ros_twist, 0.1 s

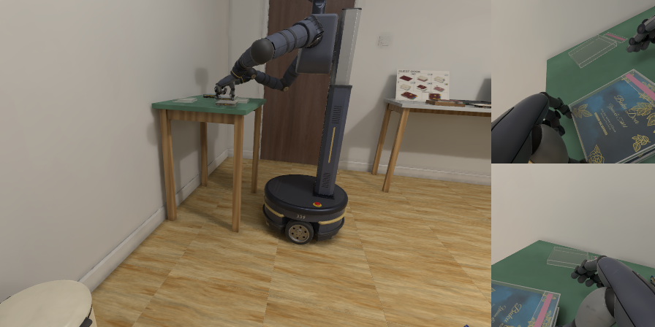R 566 35 841, 24 54 -81, 95 4 31, 78, tips 18 0 124, 21 93 126, 4 93 125, -12 94 122, -28 95 107. L 492 194 826, 6 -19 -98, -98 -19 -3, 44, tips 13 -7 124, 15 -88 125, 6 -44 74, -10 -40 66, -21 -39 60. Base. Camera -19 1538 956, 25 -91 -34, -96 -28 4

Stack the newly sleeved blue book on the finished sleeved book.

right_twist: {linear: {x: 0.000, y: 0.000, z: 0.000}, angular: {x: 0.00, y: 0.00, z: 0.00}}
right_gripper: {position: 0.078}
right_thumb: {thumb_x: -0.018, thumb_y: 0.001, thumb_z: 0.000}
right_index: {index_x: 0.000, index_y: 0.000, index_z: 0.000}
right_middle: {middle_x: 0.000, middle_y: 0.000, middle_z: 0.000}
right_ring: {ring_x: 0.000, ring_y: 0.000, ring_z: 0.000}
right_little: {little_x: 0.000, little_y: 0.000, little_z: 0.000}
left_twist: {linear: {x: 0.000, y: 0.000, z: 0.000}, angular: {x: 0.00, y: 0.00, z: 0.00}}
left_gripper: {position: 0.041}
left_thumb: {thumb_x: 0.000, thumb_y: 0.000, thumb_z: 0.000}
left_index: {index_x: 0.001, index_y: 0.012, index_z: 0.007}
left_middle: {middle_x: 0.000, middle_y: 0.000, middle_z: 0.000}
left_ring: {ring_x: 0.000, ring_y: 0.000, ring_z: 0.000}
left_little: {little_x: 0.000, little_y: 0.000, little_z: 0.000}
cmd_vel: {linear: {x: 0.000, y: 0.000}, angular: {z: 0.00}}
